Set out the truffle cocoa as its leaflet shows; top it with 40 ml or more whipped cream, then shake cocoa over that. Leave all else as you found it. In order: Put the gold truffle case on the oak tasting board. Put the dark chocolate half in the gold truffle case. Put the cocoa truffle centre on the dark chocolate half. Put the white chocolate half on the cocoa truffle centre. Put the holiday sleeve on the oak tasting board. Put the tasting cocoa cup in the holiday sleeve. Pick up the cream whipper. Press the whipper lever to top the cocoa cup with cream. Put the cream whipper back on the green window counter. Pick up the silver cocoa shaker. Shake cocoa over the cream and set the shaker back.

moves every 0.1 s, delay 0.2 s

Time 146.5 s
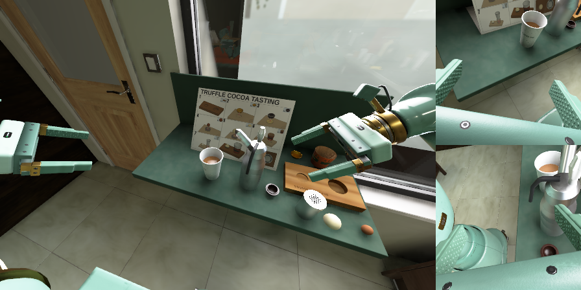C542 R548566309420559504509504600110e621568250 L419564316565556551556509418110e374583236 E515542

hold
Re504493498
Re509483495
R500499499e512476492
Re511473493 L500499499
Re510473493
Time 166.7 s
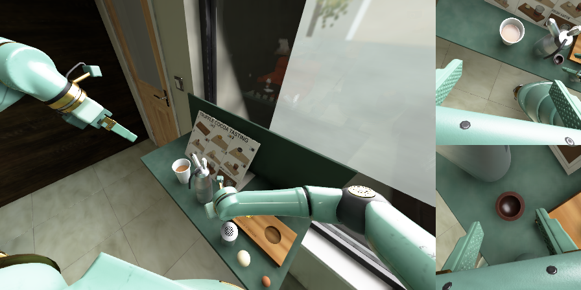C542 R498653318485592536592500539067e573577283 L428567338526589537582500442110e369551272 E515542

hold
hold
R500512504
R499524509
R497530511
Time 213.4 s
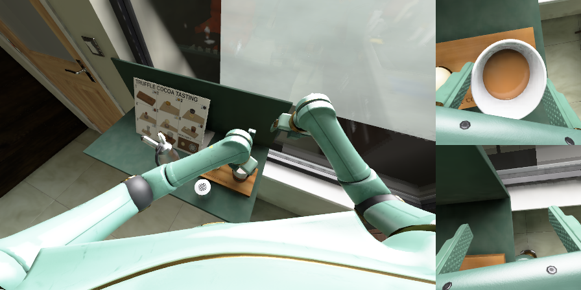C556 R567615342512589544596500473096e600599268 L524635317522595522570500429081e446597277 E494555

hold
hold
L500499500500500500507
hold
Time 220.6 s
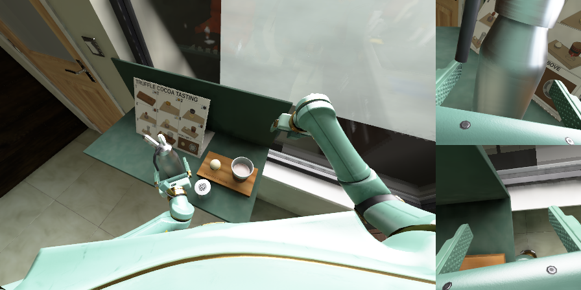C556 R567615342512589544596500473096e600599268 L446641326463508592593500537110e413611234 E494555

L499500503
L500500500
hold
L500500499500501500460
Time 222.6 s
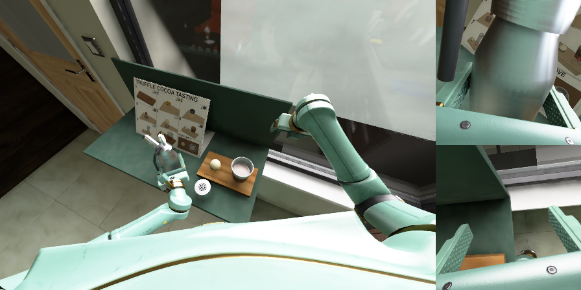C556 R567615342512589544596500473100e600599268 L445640329464509593593500537080e412611235 E494555

L520464498501500499500
L533463498504502494500
L540464498506505487500
L537470498508508479500
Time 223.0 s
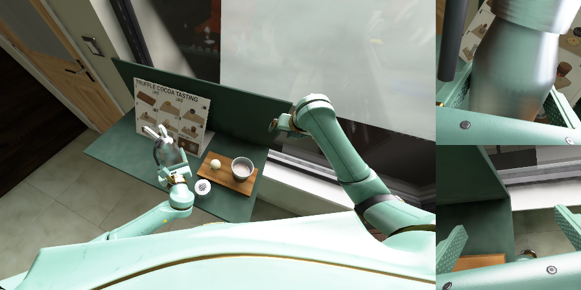C556 R567615342512589544596500473110e600599268 L451628329464510593593498536080e413611235 E494555

R500499499 L530476498509510473500e501500503
L525481499508511471500
L521484499507510473500
R500499500e514488504 L513489499505506483500
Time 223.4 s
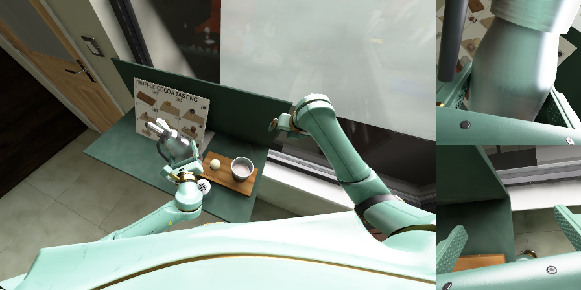C556 R567615342512589544596500473110e600599268 L467616329481508598589459521080e417612236 E494555

R500499500e528473509 L505496499502503494500
R500499500e533464512
Re531462513 L499499500
Re526463512
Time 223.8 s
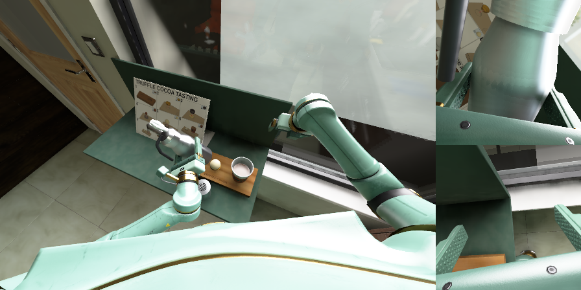C556 R566615342513589544596499473110e605594270 L470613328488507599582445514080e416612236 E494555

R499499499e522465511
Re517466511
Re514467511
R500499500500499501500e511469509
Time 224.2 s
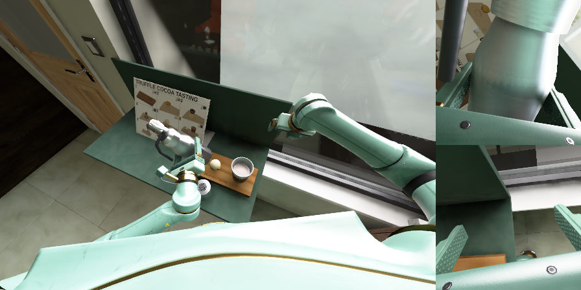C556 R566615342513589544596499473110e618575276 L470613329488507599583445514080e416612236 E494555

Re508471509
Re506473509
R500500499500500500500e504475509
Re503475508
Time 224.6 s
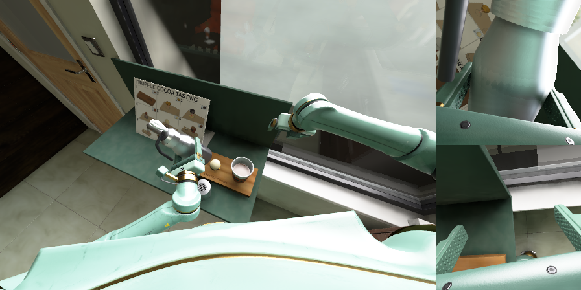C556 R567615342512589544596500473110e621565279 L470613329488507599583445514080e416612236 E494555

R499499499e502475508
Re501476508
Re500477508
R499499499500498501500e500480505 L502497499501501497500
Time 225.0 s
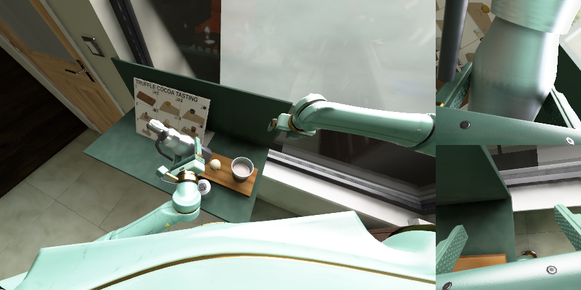C556 R567615342513589544596500473110e622553284 L470613329488507599582445514080e416612236 E494555

R497498498503493503500e505488495 L510491499503505486500
R494497495507487505500 L518486498504509476500
R492496493510482506500 L523483497503511471500
R491495492512479507500 L523483497501512470500
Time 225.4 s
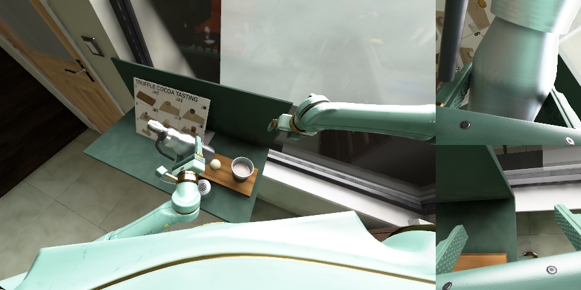C556 R566615342507588547598503479110e623547284 L473611328493506600575434509080e416612235 E494555

R490494492512478507500 L523484497499512470500
R489494491512478508500 L522485497498512470500e498499502
R488494490512478508500 L523485496497512470500e499499502
R489494490513478508500 L523486495496512471500e500500502
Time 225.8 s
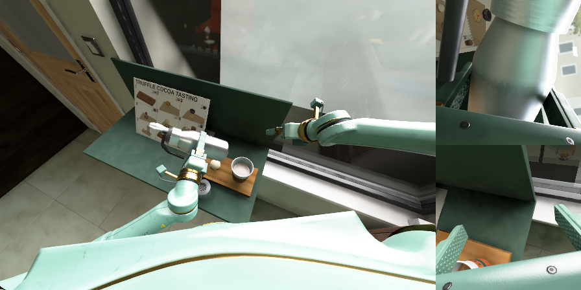C556 R562613339483579559598514510110e630547273 L483605328513504599539408499080e415612235 E494555

R490494490513478508500 L523486495494512471500
R490495489512478508500 L523487495493513471500
R490494489512478508500 L523487494492513472500
R490494489512478508500 L523488493490513472500
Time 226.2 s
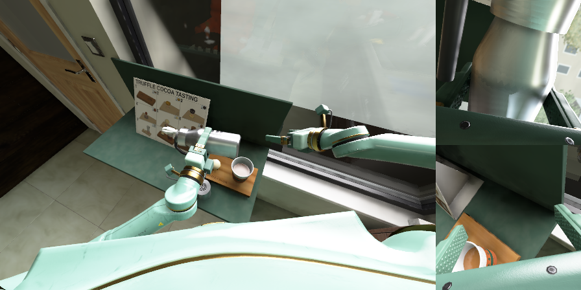C556 R557611335455564562588520543110e634545262 L493600326531501595495400503080e415612236 E494555

R490494488512477508500 L523489493489513472500
R491495487512478508500 L523490493488513473500
R491494487512478508500 L523491492487514475500
R491494487512478508500 L524491491485514475500
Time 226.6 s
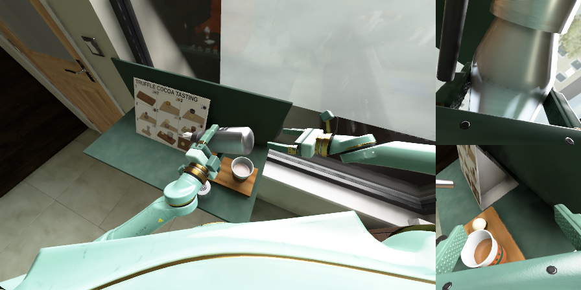C556 R552608330427545551564519575110e635545258 L504595323551498586453415525080e418613236 E494555

R491494486511478508500 L525491491484514475500
R491494485511478508500 L525491491483514476500
R491494484512478508500 L524492491482514478500
R490494482511480508500 L522493491480515480500
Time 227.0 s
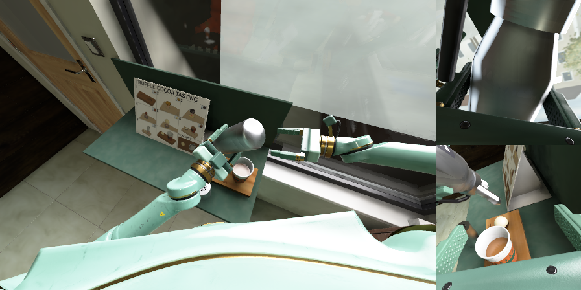C556 R549606324409528531535510593110e634547261 L515592320566495575435447554080e421613239 E494555

R484492474507485506500 L522493490480515481500
R479490467504491503500 L520493491481514482500
R480490467 L517494492485511485500
R484492472 L512495493489508489500
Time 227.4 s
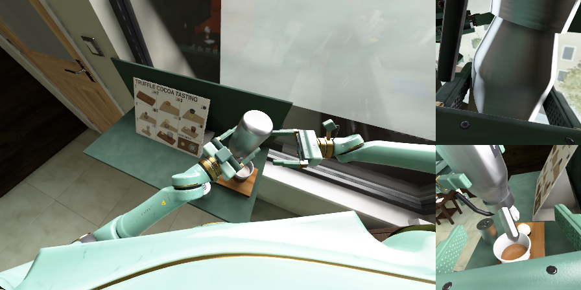C556 R544603315403518513514501599110e633549264 L523590317577494563437481575079e421612244 E494555

R492495485 L506497496494504495500
R497498495
hold
hold
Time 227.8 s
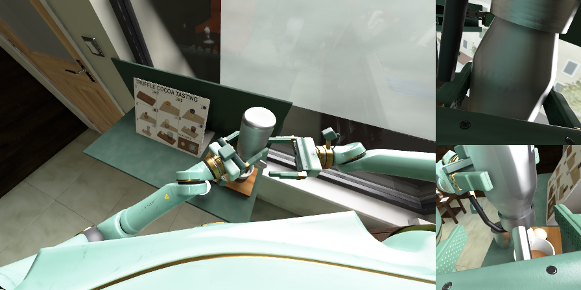C556 R538601307402518512512500599110e634548260 L527588315582492557443500582079e422611248 E494555

L500499500500500499500
hold
R494501499
R484504498
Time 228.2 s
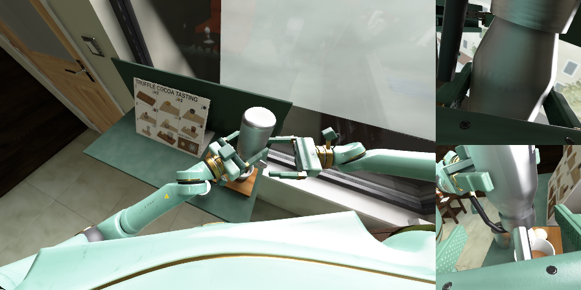C556 R538601307402517512512500599110e634548260 L527589315582492557443500582080e422611248 E494555

R476505498
R472505500501500500500
R471505502
R472504503
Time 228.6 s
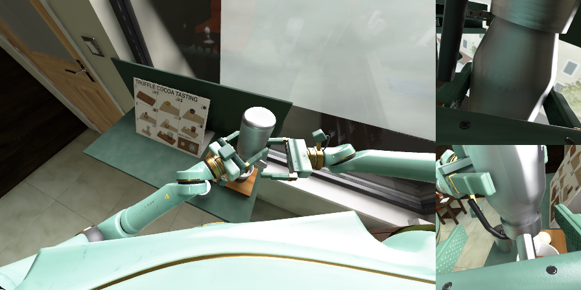C556 R530603306402517512512500599110e632552266 L527589315582492557443500582080e422611248 E494555

R476504503
R480503502
R488501501
R495500500
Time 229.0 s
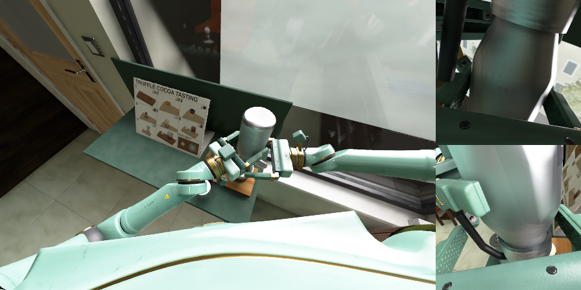C556 R520605307402517511512500599110e629557271 L527589315582492557443500582080e422611248 E494555

hold
hold
R500500501500500500460
R500500503500500500460
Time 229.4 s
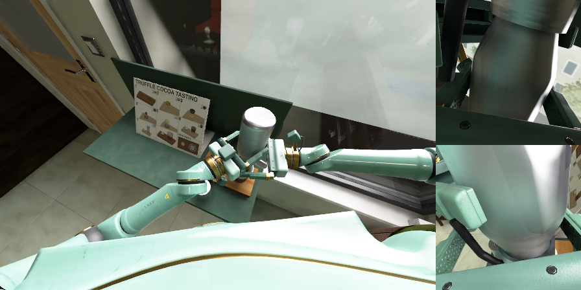C556 R518605308402517512512500599110e627559273 L527589315582492557443500582080e422611248 E494555

R500500504500500500465
R500500502e499498503
Re499499502
hold
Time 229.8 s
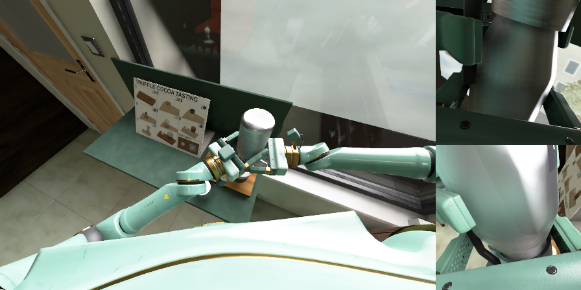C556 R518605309402517511512501599084e627558273 L527589315582492556443498582080e421611248 E494555

hold
hold
hold
hold
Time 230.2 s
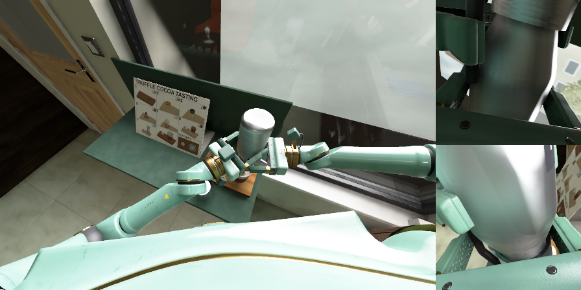C556 R518605309402518511511502599083e627558274 L527589315582492556443498582080e422611248 E494555

hold
hold
hold
hold
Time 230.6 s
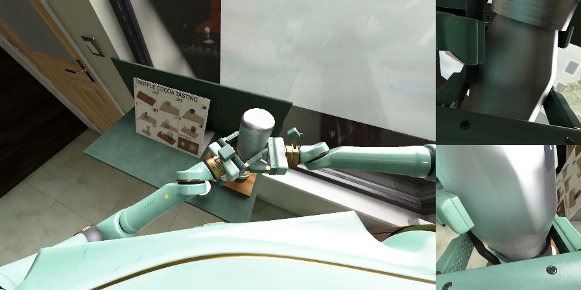C556 R518605309402518511512502599083e627558274 L527589315582492556443498582080e422611248 E494555

hold
hold
hold
hold
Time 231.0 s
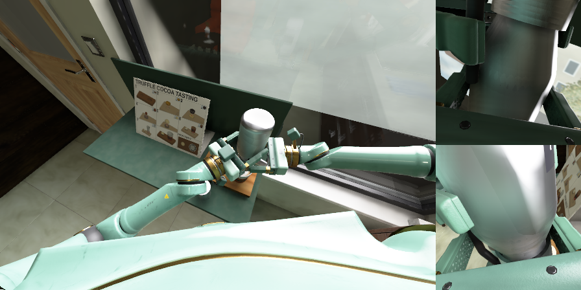C556 R518605309402518511512502599083e627558274 L527589315582492556443498582080e422611248 E494555

hold
hold
hold
hold
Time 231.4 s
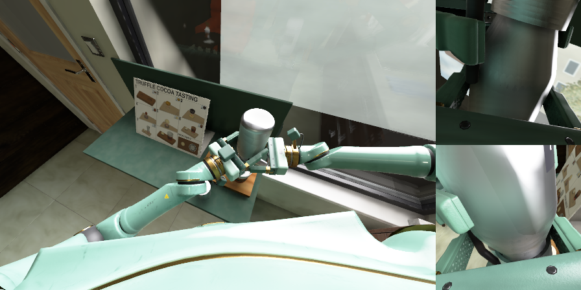C556 R518605309402518511512502599083e627558274 L527589315582492556443498582080e422611248 E494555

hold
hold
hold
hold
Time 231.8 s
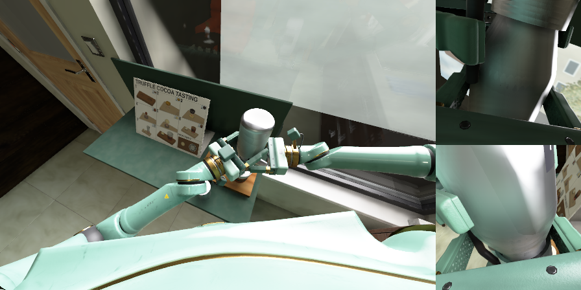C556 R518605309402518511512502599083e627558274 L527589315582492556443498582080e422611248 E494555

hold
R499500498502500500527
R499500496
R499498497
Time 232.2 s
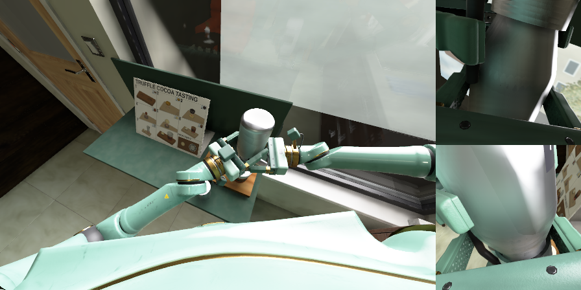C556 R518605309402518511511501599088e627558274 L527589315582492556443499582080e422611248 E494555

R499499496
hold
hold
hold
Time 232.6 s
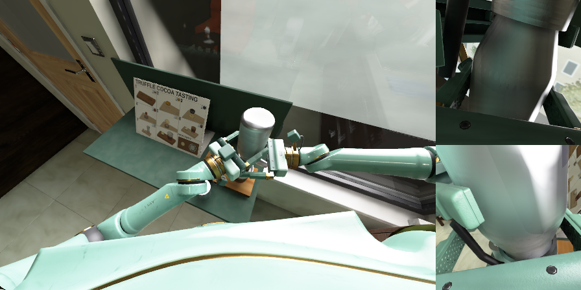C556 R518605308402517511511500599110e627558274 L527588315582492557443500582080e422611248 E494555

hold
hold
hold
hold
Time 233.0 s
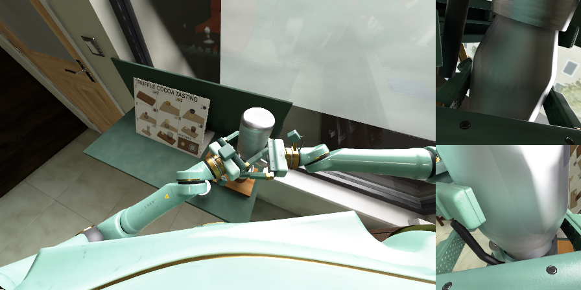C556 R518605308402517511512500599110e627558273 L527589315582492557443500582080e422611248 E494555

hold
hold
hold
hold
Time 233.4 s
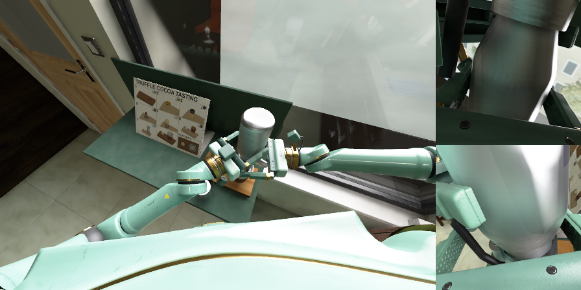C556 R518605308402517511512500599110e627558273 L527589315582492557443500582080e422611248 E494555

hold
hold
hold
hold
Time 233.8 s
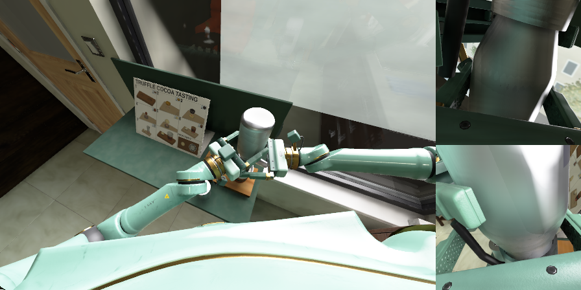C556 R518605308402517511512500599110e627558273 L527589315582492557443500582080e422611248 E494555

hold
hold
hold
hold
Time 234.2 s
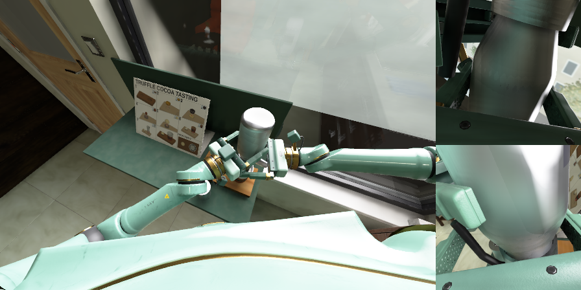C556 R518605308402517511512500599110e627558273 L527589315582492557443500582080e422611248 E494555

hold
hold
hold
hold
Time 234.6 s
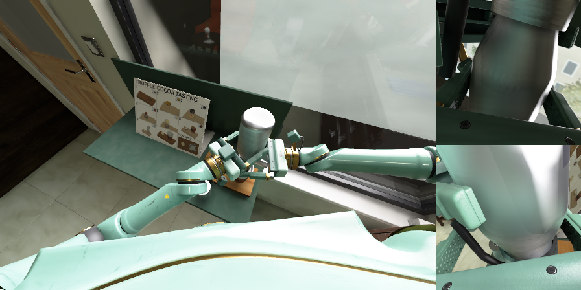C556 R518605308402517511512500599110e627558273 L527589315582492557443500582080e422611248 E494555

hold
hold
hold
hold
